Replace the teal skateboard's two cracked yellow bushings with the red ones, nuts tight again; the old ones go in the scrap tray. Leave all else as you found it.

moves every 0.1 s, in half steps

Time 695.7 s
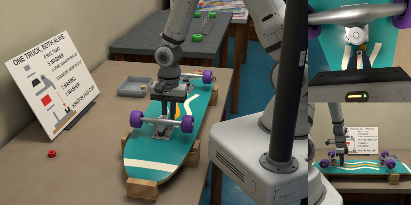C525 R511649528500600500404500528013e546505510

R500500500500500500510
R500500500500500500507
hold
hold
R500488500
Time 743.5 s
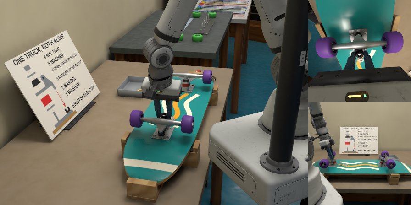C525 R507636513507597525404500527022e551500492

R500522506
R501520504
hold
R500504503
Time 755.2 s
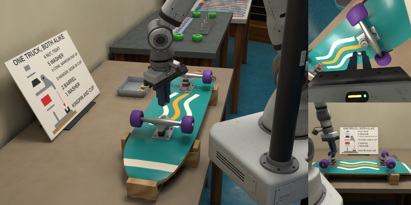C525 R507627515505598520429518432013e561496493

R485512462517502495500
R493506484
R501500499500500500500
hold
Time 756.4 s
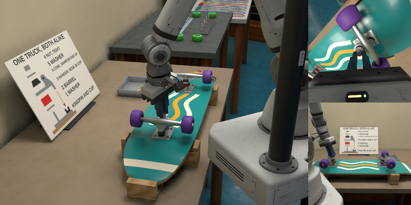C525 R506635514507597525429522433013e552499492

R503510503
R501506501
hold
hold
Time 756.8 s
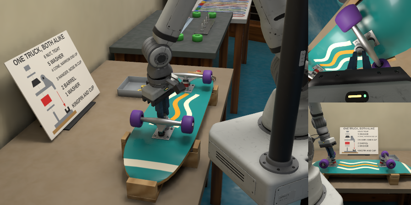C525 R506636514507597525429522433013e551500492

R501502501503546511500
R503502503505590523500
R503502503508614528500
R504502501508616528500
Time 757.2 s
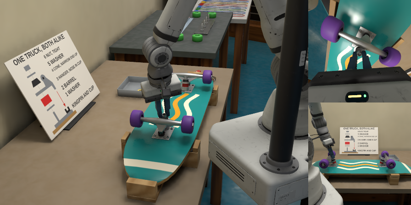C525 R507636514507597525402511486013e551500492

R504502501508616528500
R504502501508616531500
R503502500508618531500
R503502500507618530500
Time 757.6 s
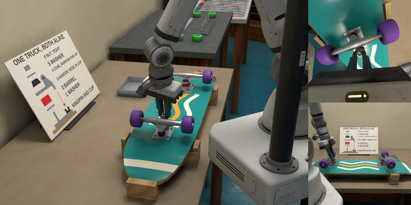C525 R507636514507597525416492554013e552500492

R501502499507616530500
R501502499508610528500
R501500499504572518500
R500498500501530507500
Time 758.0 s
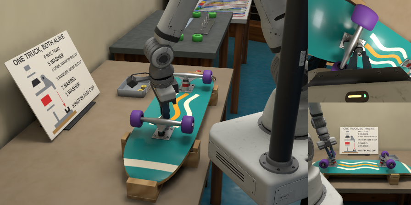C525 R508636513508597525474478594013e552500492

hold
hold
R501496501500500500510
R503494500500494500505
R504488501499468493500
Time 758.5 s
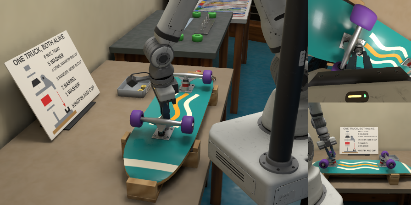C525 R508635513507597525474478594021e552499492

R503484500496438484500
R499488501495416477500
R496494504493406476500
R496500504492402474500
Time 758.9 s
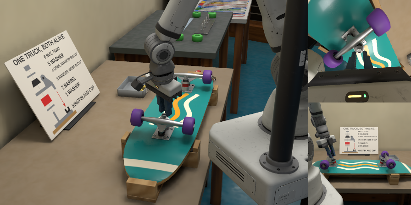C525 R508633514508596525434486574018e554498491

R494500503492400474500
R494500503493400473500
R493498501495400474500
R494500500493400476500
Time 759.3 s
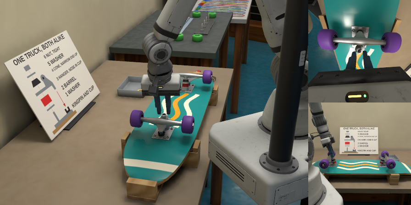C525 R507633514508597525401504515018e553499492

R494500500493400476500
R494500497492402474500
R494502497493408476500
R499510499496440484500
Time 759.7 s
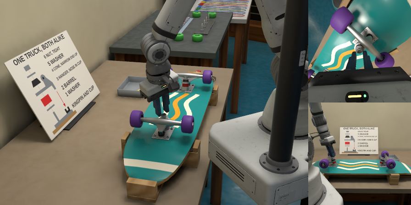C525 R505633514508597525421521442018e553499492

R503516500499474493492
R503512500
hold
R501502501500502503495
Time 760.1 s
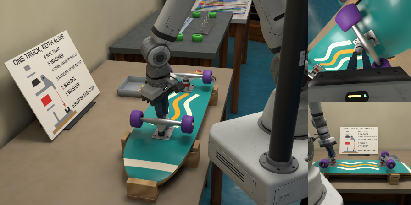C525 R506635514508597525429523433013e551500492

R501502501500510503500
R503502503503546511500
R506502503507586521500
R506502503508610528500
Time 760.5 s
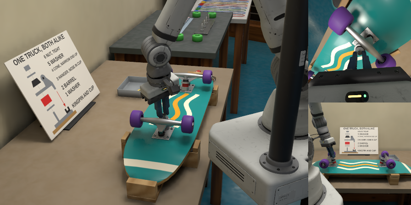C525 R506635514508597525416520449013e551500492

R507502502507616530500
R506502500508618531500
R506502500510618530500
R506502497508618528500
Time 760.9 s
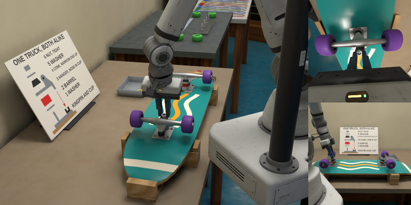C525 R507635514507596525403500526013e552499492

R506502497507618530500
R504502496508616531500
R501502496508610528500
R501502499504572518500
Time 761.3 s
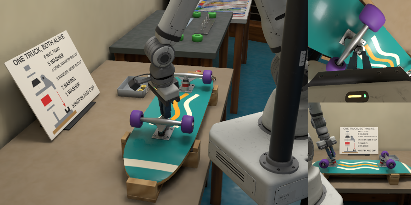C525 R508635513507596525462479590013e552499492

R500502500501530507510
R499502501499504501505
hold
hold
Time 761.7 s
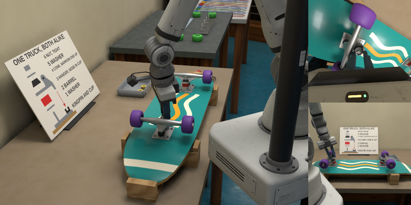C525 R508636513508597525475478594020e552499492

R501500499501494499500
R501490499499468493500
R501484501496438484500
R500486503493416479500
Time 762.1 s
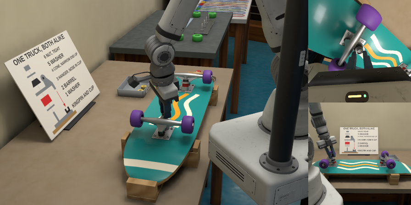C525 R508634513507597525455481587018e554499492

R497494503493406476500
R494498503495402474500
R493498504495400474500
R493498504493400473500
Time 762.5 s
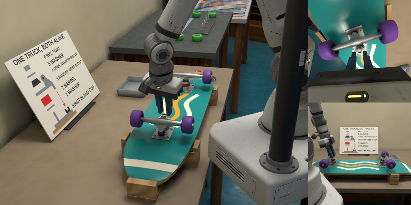C525 R508633514507596525412494548018e554499492

R493500501492400474500
R494502500492400474500
R494500497493400476500
R494500497493402476500
